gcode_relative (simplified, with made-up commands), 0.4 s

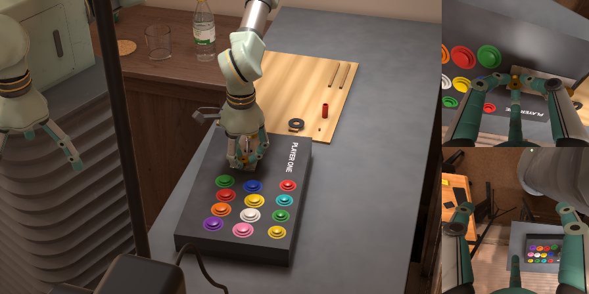R 305 -169 274, 0 0 -100, 0 100 0, 142, tips 0 -82 147, 71 41 147, -71 41 147. L 431 244 79, -1 0 -100, -96 29 1, 19, tips 0 17 146, 14 -9 146, -16 -9 147. Base. Camera 1208 -625 1022, -55 57 -61, 74 67 -5

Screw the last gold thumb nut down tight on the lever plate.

T2 G91 G1 X0.2 Y0.2 Z5.0 A0.0 B0.1 C6.5 S20.0
T2 M100 (thumb) 0.0 16.7 6.7
T2 M100 (index) 18.4 -9.8 10.1
T2 M100 (middle) -20.9 -11.3 12.0
